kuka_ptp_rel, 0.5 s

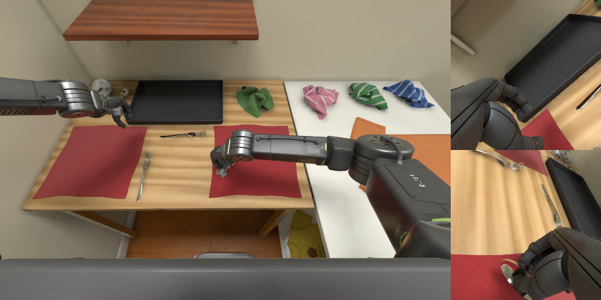R joints 59 26 -93 100 42 -57 38, 438 14 898, -12 -12 -99, 68 71 -17, 0, tips 14 31 103, 20 44 104, 5 42 104, -8 36 47, -18 35 43. L joints -59 126 27 104 52 -28 76, 549 329 1022, 0 0 -100, -100 0 0, 32, tips 12 -17 104, 20 -62 106, 5 -62 105, -8 -34 56, -18 -33 50. Torso joints 846. Base. Head 0 57. Camera 124 1 1503, 54 0 -84, 0 -100 0

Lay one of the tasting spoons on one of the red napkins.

R: PTP_REL {A1 -0.91, A2 0.42, A3 2.76, A4 -0.57, A5 -0.30, A6 -9.82, A7 14.00}
L: PTP_REL {A1 0.09, A2 0.02, A3 -0.05, A4 0.00, A5 0.12, A6 0.01, A7 -0.08}
